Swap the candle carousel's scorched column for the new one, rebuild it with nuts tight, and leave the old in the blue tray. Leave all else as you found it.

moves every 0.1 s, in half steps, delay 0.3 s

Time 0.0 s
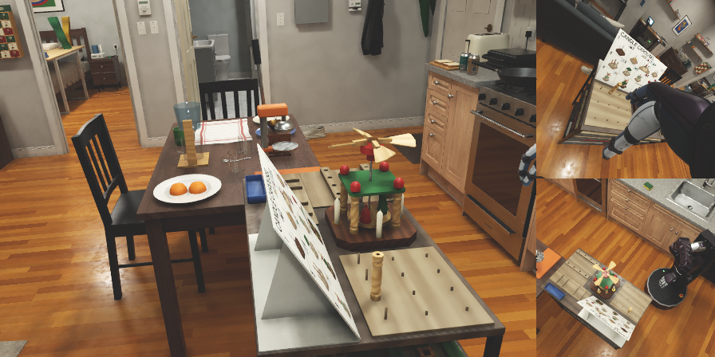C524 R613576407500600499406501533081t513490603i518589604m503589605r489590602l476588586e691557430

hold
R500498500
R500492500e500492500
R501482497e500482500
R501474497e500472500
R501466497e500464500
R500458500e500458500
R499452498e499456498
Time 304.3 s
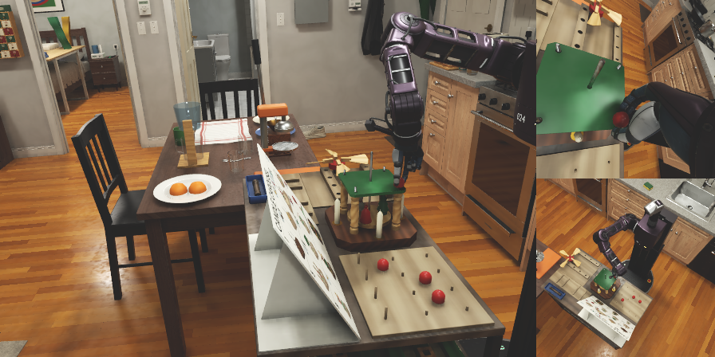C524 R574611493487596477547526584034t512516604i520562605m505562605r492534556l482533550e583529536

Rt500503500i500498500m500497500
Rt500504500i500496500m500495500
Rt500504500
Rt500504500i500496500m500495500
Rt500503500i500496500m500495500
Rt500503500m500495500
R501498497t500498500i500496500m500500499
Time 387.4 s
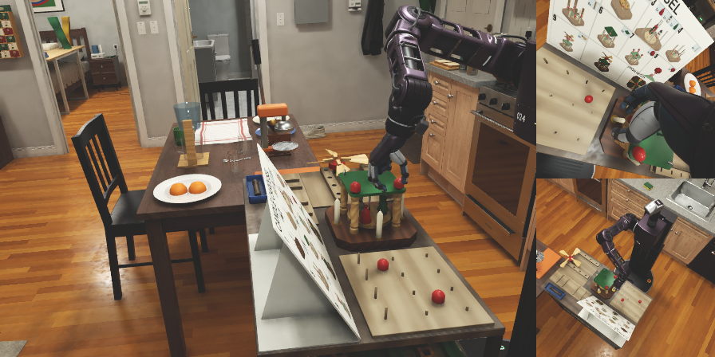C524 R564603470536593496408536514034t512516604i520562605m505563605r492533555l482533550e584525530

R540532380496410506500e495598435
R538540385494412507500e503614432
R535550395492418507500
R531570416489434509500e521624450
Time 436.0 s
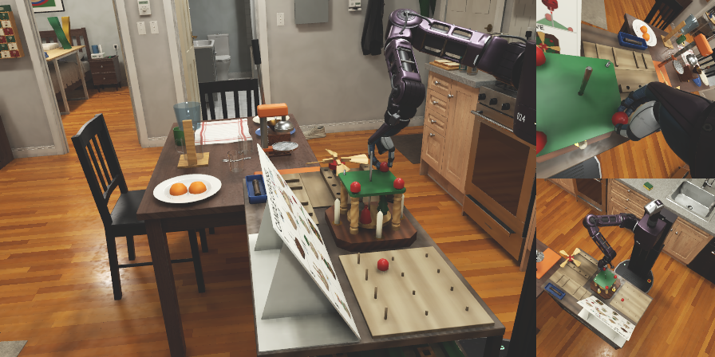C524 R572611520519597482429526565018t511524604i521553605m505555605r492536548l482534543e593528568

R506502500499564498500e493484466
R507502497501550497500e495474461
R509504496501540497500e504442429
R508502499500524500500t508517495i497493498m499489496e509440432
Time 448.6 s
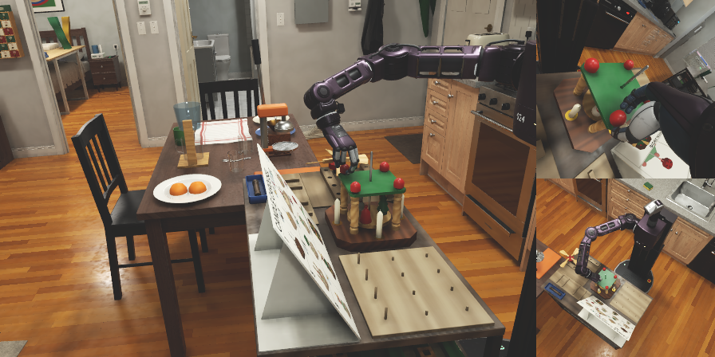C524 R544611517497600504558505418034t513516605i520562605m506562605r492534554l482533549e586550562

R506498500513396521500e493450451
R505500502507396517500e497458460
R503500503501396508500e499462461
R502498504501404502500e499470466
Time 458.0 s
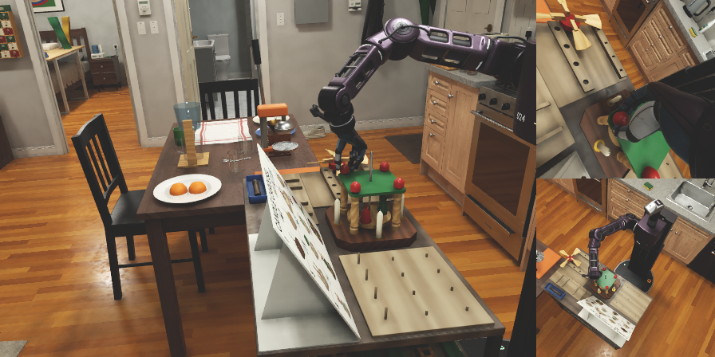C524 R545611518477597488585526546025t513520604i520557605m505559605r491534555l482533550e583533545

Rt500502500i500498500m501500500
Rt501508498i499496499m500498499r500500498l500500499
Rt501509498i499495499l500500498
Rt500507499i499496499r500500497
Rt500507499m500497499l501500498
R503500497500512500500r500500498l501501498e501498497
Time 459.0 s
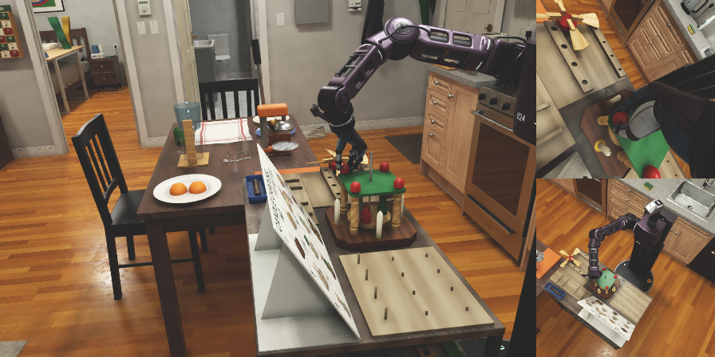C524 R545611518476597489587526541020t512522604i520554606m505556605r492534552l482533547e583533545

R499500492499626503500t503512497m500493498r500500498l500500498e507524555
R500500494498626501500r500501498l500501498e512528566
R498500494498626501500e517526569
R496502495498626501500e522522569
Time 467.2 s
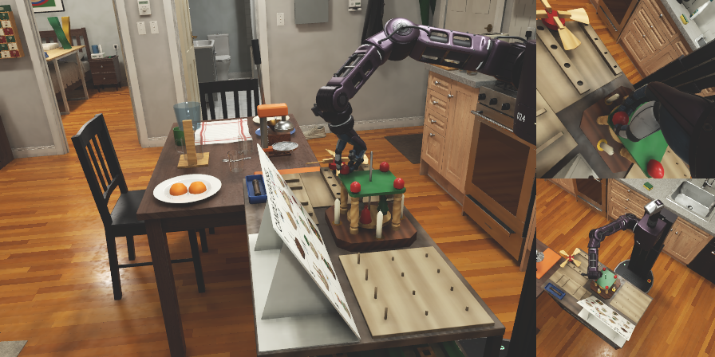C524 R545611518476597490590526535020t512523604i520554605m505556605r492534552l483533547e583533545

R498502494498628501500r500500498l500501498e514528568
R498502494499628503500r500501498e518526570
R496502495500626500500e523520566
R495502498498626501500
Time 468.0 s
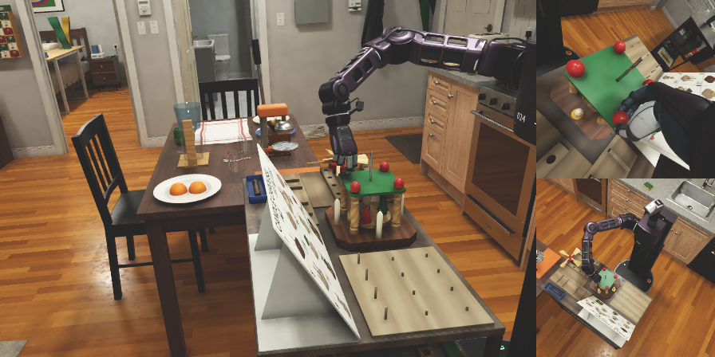C524 R545611518497597526514526405019t513523604i520554605m505555605r492535548l482534543e588539564

R497502503500612500500
R500502504500606500500e504454477
R500502504500604500500e500492496
R502502504500612500500e496530512
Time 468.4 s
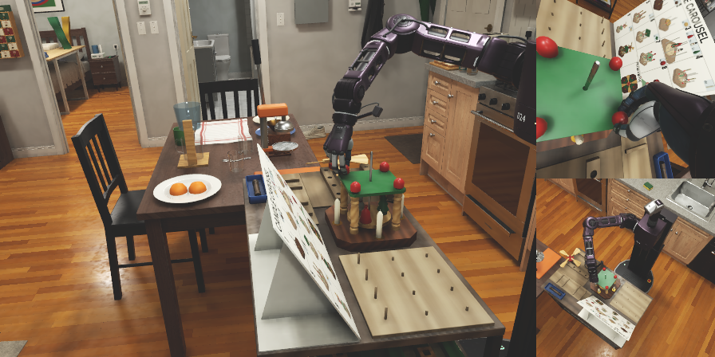C524 R544611518517597520437526427018t513523604i520554605m505555605r491536547l482535542e591532569

R502502504499622503500e489560515
R502502506501628502500e486554502
R504502505501628502500
R505502502500628500500e479496454
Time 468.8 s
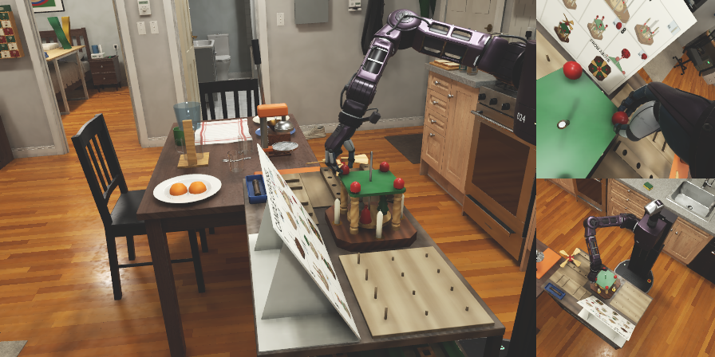C524 R544611518526596505406527480018t512523604i520554605m505555605r491536547l482535542e591529567

R505502502500628500500e478474435
R507502501502628499500e480470428
R506502500502628499500e483472425
R508502499502626499500e486476428
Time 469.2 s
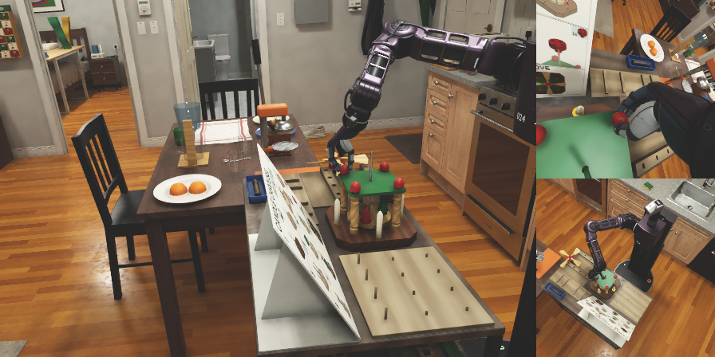C524 R544611518518596480432527568018t512523604i520553605m505554605r491536547l482535542e588535564

R508502499502622499500e489488440
R507502497502606499500e493492451
R505502496499580498500e494502470
R503502497499544498500
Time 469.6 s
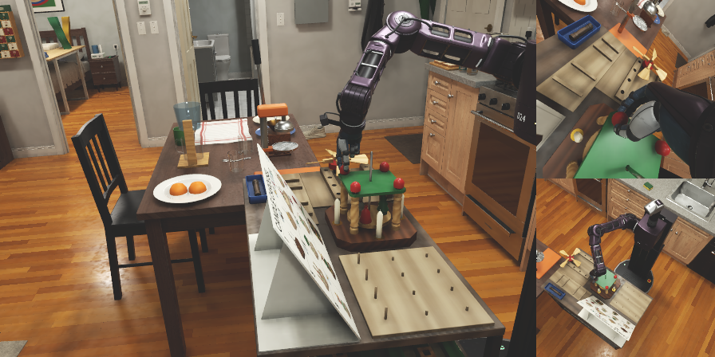C524 R545611518497596474510526596018t512523604i520553605m505554605r491536547l482535542e585529550

R501502497500518500500
hold
hold
R501502497499496498500i499496499m500496499r500501500
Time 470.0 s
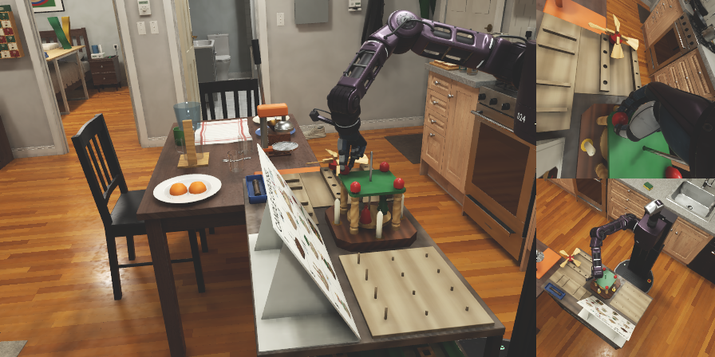C524 R545611518486597478553526581018t511523604i520553605m505554605r491536547l482535542e584529543

R501502497499482498500t502505499i499498499m500498499
R501502497499464498500t500499500i500501500m500501500r500499500
R499502498502430499500t500497500i500502500m500503500r500499500
R497502499502400499500t499496500i500504500m500505500e508482514
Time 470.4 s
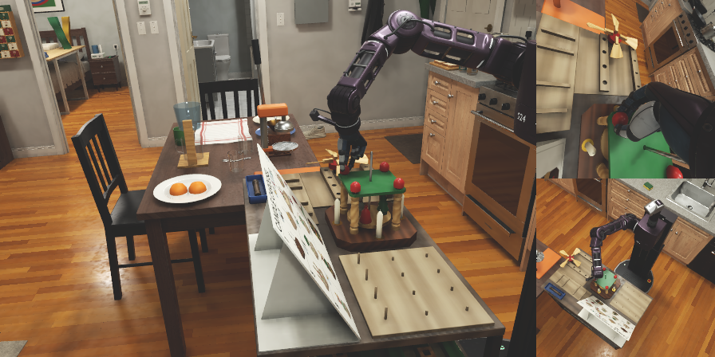C524 R545611518485596478552526581018t511523604i520553605m505554605r491536547l482535542e584529543

R497500497499384498500t500494500i500508500m500507500r500500501l500499502
R498498496499382498500t500495500i500508500r500499505e511496543
R500498496500380500500t501497500i500505500l501498505e513514564
R500498496500382500500t501500500l500499503e515526574
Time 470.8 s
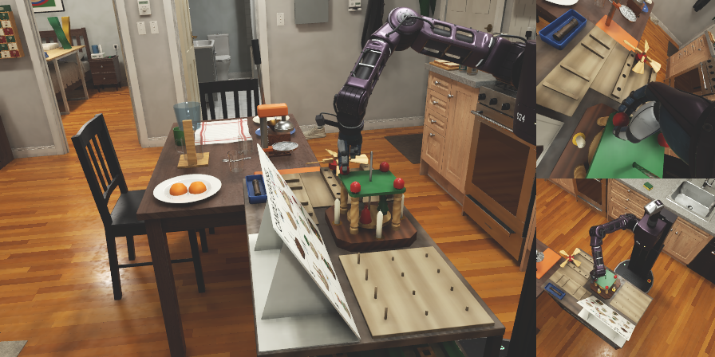C524 R544612519499597474504526597026t511519604i520556605m505558605r491535547l482535542e585527545

R500498494500382500500e516538578
R499498492500382500500r500500502l500500501e519550579
R500500494501384502500e522544571
R500500496501384502500l501500501
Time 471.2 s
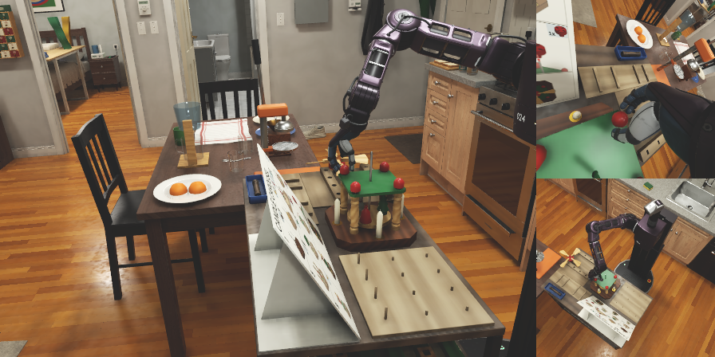C524 R545612518519596482431527567034t512516604i520562605m505562605r492534552l482533547e587528556

R504500494500382500500r500500502l500500501
R504498494499382498500l500500501
R504500494500382500500l500500501
R502500495500382500500r500500501l500500501
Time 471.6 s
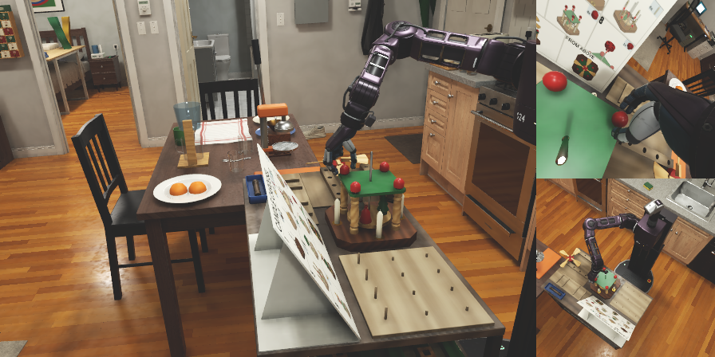C524 R544612518526597502404526494034t512516604i520562605m505562605r492534553l482533548e591536569

R505500496502382499500
R505498496500382500500l501500501e490532491
R507500495500380500500
R507500497500378500500e478522468
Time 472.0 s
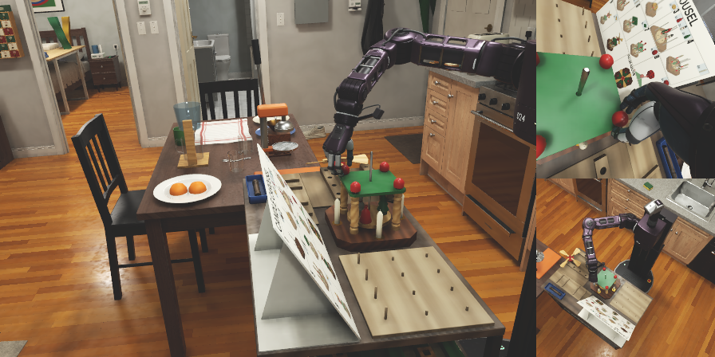C524 R544612518517596520439526425034t512516604i520562605m505562605r492534555l482533549e592541574

R506500500502380499500e478518461
R506498500500382500500e477502455
R506500500500380500500e476482445
R506498500502380499500e475462434
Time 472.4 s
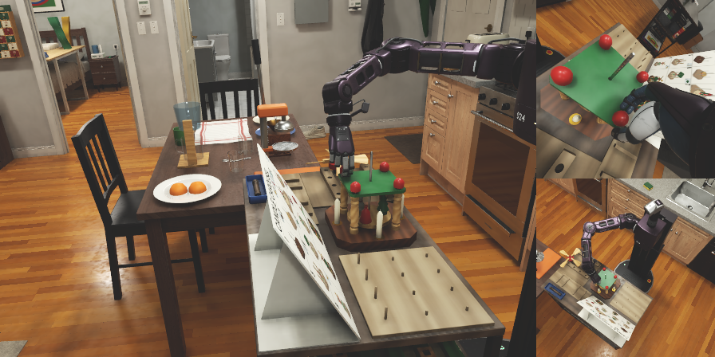C524 R545612518497597526514526404034t512516604i520562605m505562605r492534555l482533550e590547570

R504498500503380501500e480458435
R503498503503382501500e484456435
R504498505502382499500e490448433
R502498504502384499500e493456440
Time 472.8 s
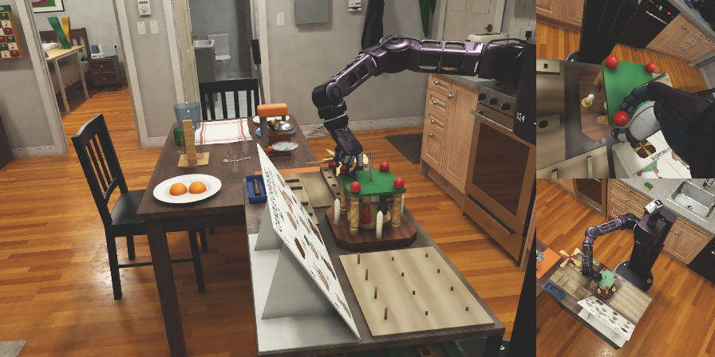C524 R545612518479597514580525446034t512516604i520562605m505562605r492534555l482533550e585544560

R501498502500400500500e499466460
R501498502500422500500
R503498501502454499500
hold
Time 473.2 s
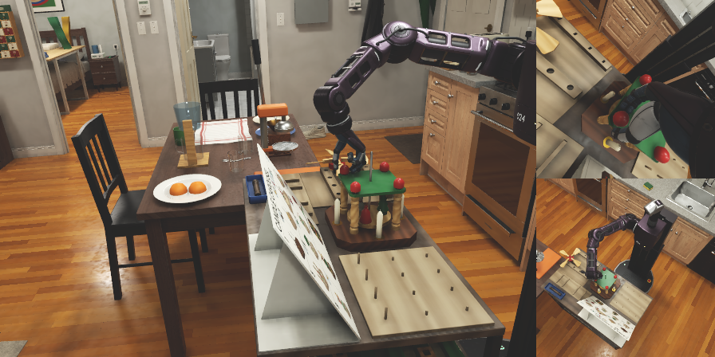C524 R545612518475597494594526521034t512516604i520562605m505562605r492534555l482533550e583535547

R503500497500498500500
hold
hold
Rt500505500i500496500m500496500
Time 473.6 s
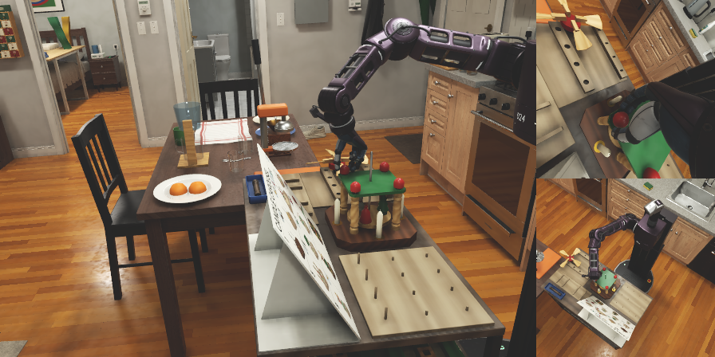C524 R545612518477597488585526547034t512516604i520562605m505562605r492534555l482533550e583533545

hold
Ri500496500
Rt500504500i500496500m500496500
Ri500496500m500496500
Rt500499500i500496500
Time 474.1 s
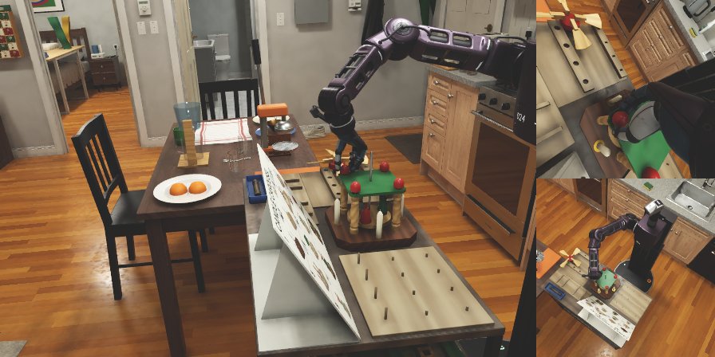C524 R545612518477597487585526546030t512518604i520561605m505561605r492534555l482533550e583533545

R502498499i500496500m500496500
Rt500503499i500499500m501500500
Rt501509498i499498499m500498499r500500498l500500499
Rt501513497i499496498m500496498l500500498
Rm500495498r500500497
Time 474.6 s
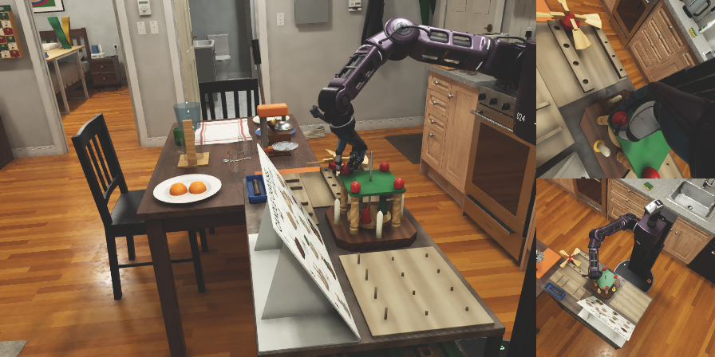C524 R545612518477597487585526546023t512520604i520555605m505555605r492534555l482533550e583533545

Rt501510498i499494499m500494498l501500498
R503500497500512500500r500500498l501500498
R503500497500534500500r500500498
R502500495501566502500r500500498l500500498e500504504
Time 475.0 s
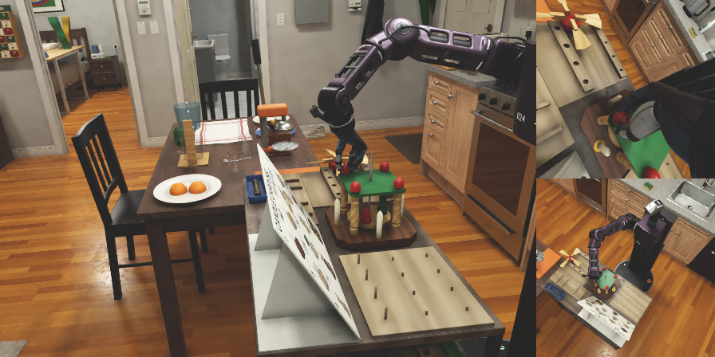C524 R545612518477597487585526546020t512523604i520555605m505556605r492534553l482533548e583533545

R501500493501598502500
R501500493501618502500i500496499r500500498l500500498
R500500494498626501500e507526555
R498500494498626501500e513532568
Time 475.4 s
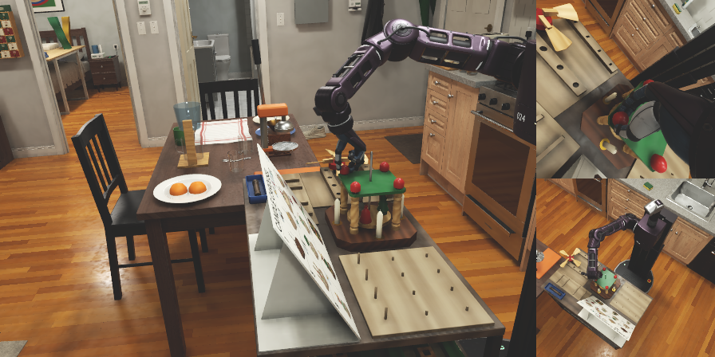C524 R545612518475597493593526525020t512523604i520554605m505556605r492534551l483533546e583534545

R498500494498626501500r500501498l500501499e519530572
R498502494500628500500e521524567
R497500497499626503500
R496500500499626503500e526492552
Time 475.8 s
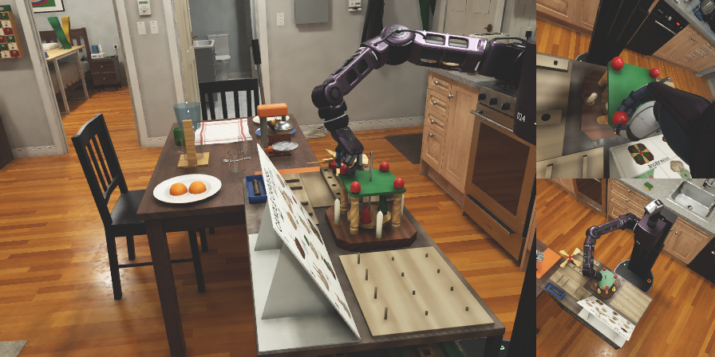C524 R545611518480597517574526438019t512523604i520555605m505556605r492534549l482533544e584538555

R496500500499628503500e524486542
R496500500498624501500
R498500501498620501500
R498500501500614500500
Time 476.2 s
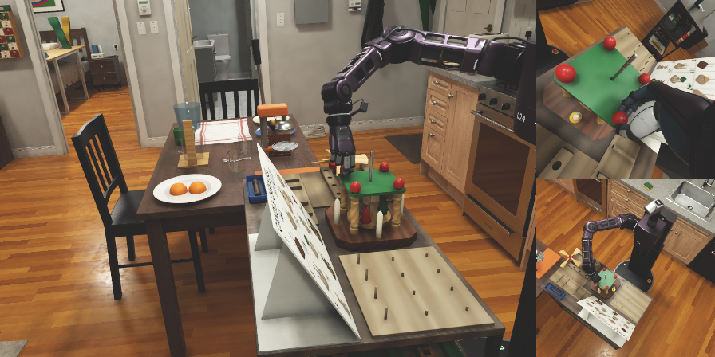C524 R545611518500596526499526404019t512523604i521555605m505555605r492535548l482534543e589539566

R499500503500608500500e503448475
R501500502500604500500t503510497i498494498r499501499l500501499e502478488
R501500502500610500500e497522508
R501500502498620501500e494548517
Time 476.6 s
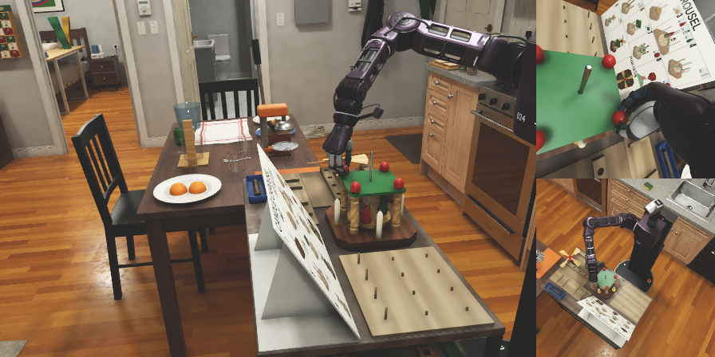C524 R544611518518596519435526429019t512523604i521555605m505555605r492535548l482534543e591531568

R502500504499626503500e487542499
R503500503501630502500
R504500500500630500500e477500453
R504500500500628500500e478492446
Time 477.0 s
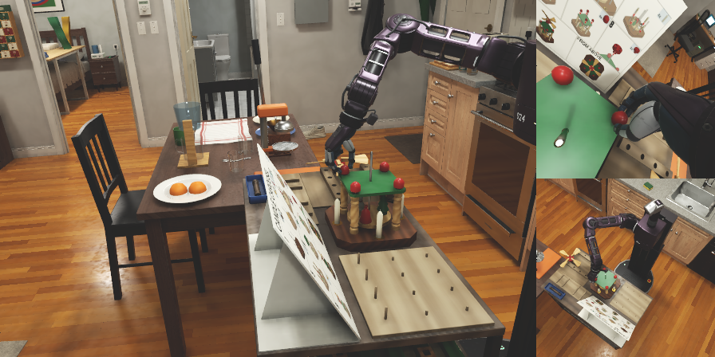C524 R544612518526596498404527504019t512523604i520555605m505554605r491535547l482535542e591532568

R504500500500628500500e481480437
R506500500500626500500e482476430
R506500500500626500500e486474428
R506500498499626498500e489482435
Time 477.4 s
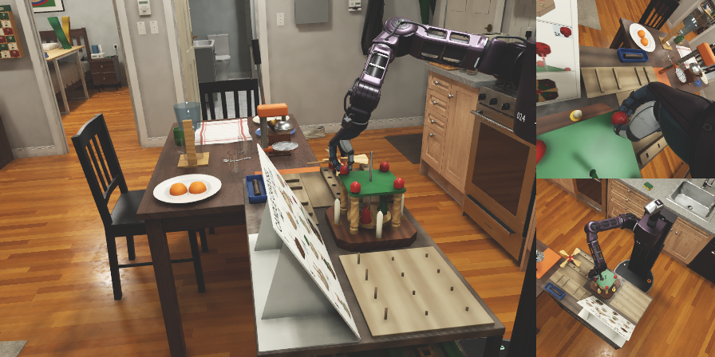C524 R545612518515596478443526578019t512523604i519554605m505554604r491535547l482535542e587533561

R506500498499612498500i500496499m500497499r500501500e492490449
R503500497500592500500
R501500497500558500500
hold
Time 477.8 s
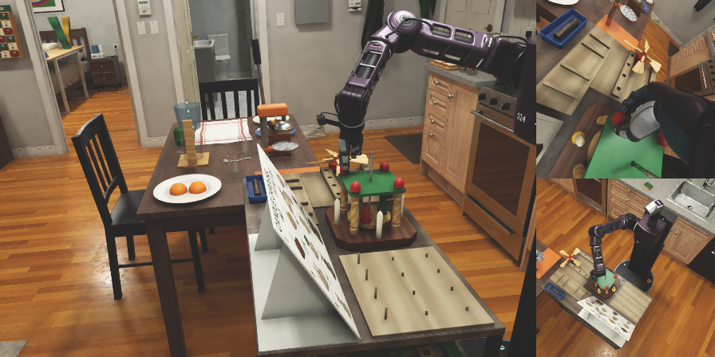C524 R545612518496596474513526596019t512523604i519554605m505554604r491535547l482535542e585529548

hold
R501500497500484500500t502509498
R501500497500464500500t501504500i500499500m500498500
R500500500500430500500t500499500i500501500m500501500
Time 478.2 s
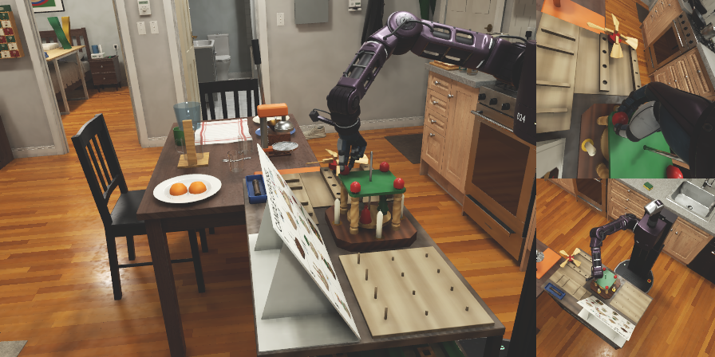C524 R545611518485597478553526581018t512523604i520554605m505555605r491536547l482535542e584529544

R497500499499402498500t499497500i500503500m500503500e509482516
R497500499502386499500t498495500i500505500m500505500
R498500496502382499500t499495500i500507500m500507500r500498502l500499503
R500500496500382500500r500499503e512512562
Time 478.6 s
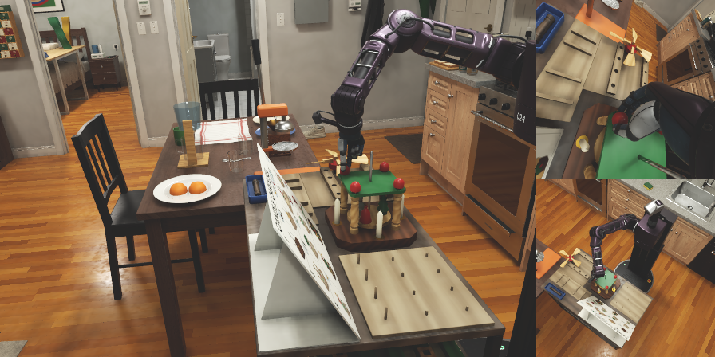C524 R545611518493596474523526594021t514522604i520554605m505555605r491536547l482535542e584528545

R498498494500382500500m500503500r500498506l501498505e513534579
R498498494500382500500r500500504l500499502e518546586
R498498494500382500500r500500502e520546576
R501498493500382500500r500500502l500500501e521546567
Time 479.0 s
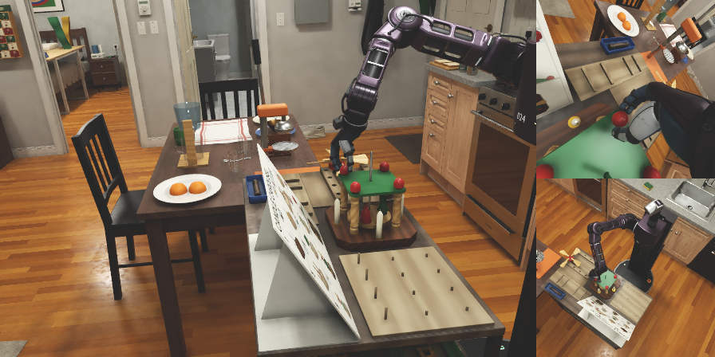C524 R545612518515596478447526580033t512517604i520561605m505562605r491535549l482534545e586526552

R501498493500382500500
R502500495500382500500
R502500495500382500500r500500502l500500501
R504500494500382500500l500500501
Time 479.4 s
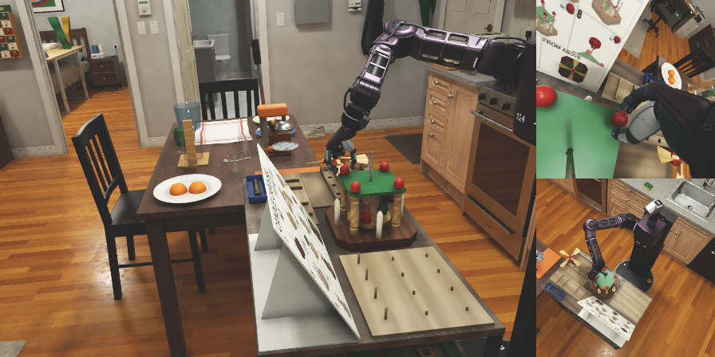C524 R544612518526596497405526514034t512516604i520562605m505562605r491534553l482533547e590535567

R504500494500382500500l500500501
R505500496500380500500l501500501e496528500
R505500496500380500500
R507498495502380499500l501500501
